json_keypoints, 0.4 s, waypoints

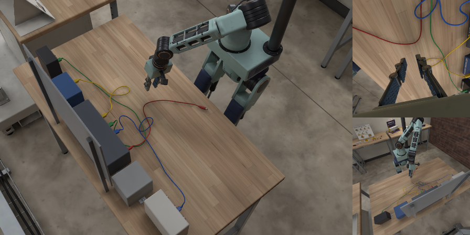R 455 -59 114, 10 -22 -97, 99 -8 12, 29. Base. Camera 1011 785 1451, -34 -41 -85, -79 61 3
{"arm": {"points": [443.3, -32.3, 230.9, 431.1, -57.0, 111.6, 479.5, -60.7, 117.4]}, "base": [0.0, 0.0, 0.000]}

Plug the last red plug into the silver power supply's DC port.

{"arm": {"points": [405.4, -5.0, 229.5, 369.7, 3.8, 112.7, 417.3, 14.6, 109.2]}, "base": [0.1, 0.1, 0.000]}
